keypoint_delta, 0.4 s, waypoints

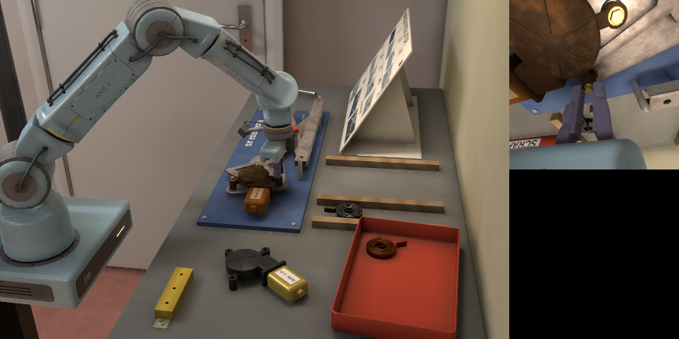R 31 673 1313, 1 100 0, 31 0 95, 12. Base. Camera 727, -2 46 89, 100 4 0

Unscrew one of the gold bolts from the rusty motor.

R502500498484500510515500488
